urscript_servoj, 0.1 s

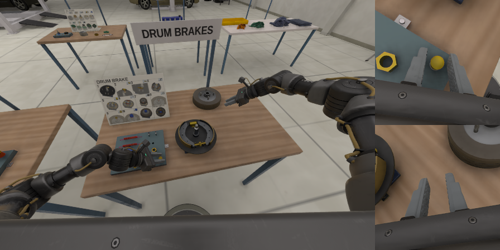R joints 89 37 -113 62 -28 33 -112, 711 -258 133, 28 64 -72, 91 -41 -1, 25. L joints 24 46 -50 124 -46 -33 -119, 410 135 21, 35 -60 -72, -86 -50 0, 31. Torso joints 822. Base. Head -1 51. Camera 126 -2 644, 63 -1 -78, -2 -100 0
servoj([1.5458, 0.6434, -1.9655, 1.0853, -0.4846, 0.5809, -1.9598]) # right
rq_move(197) # right
servoj([0.4102, 0.8072, -0.8810, 2.1666, -0.8065, -0.5700, -2.0689]) # left
rq_move(183) # left
set_torso([0.822])
set_base([0.000, 0.000, 0.0000])
set_head([-0.0198, 0.8915])

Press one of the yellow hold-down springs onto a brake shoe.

servoj([0.4106, 0.8064, -0.8813, 2.1654, -0.8066, -0.5700, -2.0694]) # left
rq_move(254) # left
set_base([0.000, 0.000, 0.0005])
